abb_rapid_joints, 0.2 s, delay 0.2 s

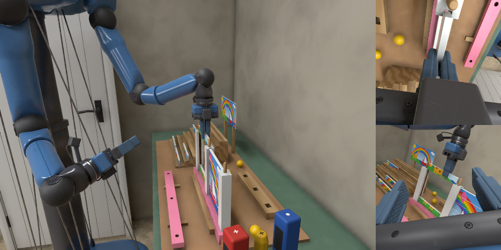R joints 33 -10 89 99 -106 52, 383 -159 309, 32 93 19, 79 -37 49, 94. L joints -11 23 87 0 -110 -52, 559 119 262, 0 0 -100, -89 -45 0, 8. Torso joints 842. Base. Camera 785 -752 581, -31 91 -29, 95 31 -3
T_ROB_R: MoveAbsJ [32.9,-10.3,89.4,98.7,-105.7,51.7], vmax, fine, tool0;
T_ROB_R: g_MoveTo 93.9;
T_ROB_L: MoveAbsJ [-11.3,23.4,87.4,0.2,-110.5,-52.0], vmax, fine, tool0;
T_ROB_L: g_MoveTo 7.9;
Set_torso [841.6];
Set_base [0.0,0.0,0.0];

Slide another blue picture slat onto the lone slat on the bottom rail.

T_ROB_L: MoveAbsJ [-11.3,22.5,84.2,0.1,-106.4,-52.0], vmax, fine, tool0;
T_ROB_L: g_MoveTo 0.0;
Set_base [0.0,0.1,0.0];
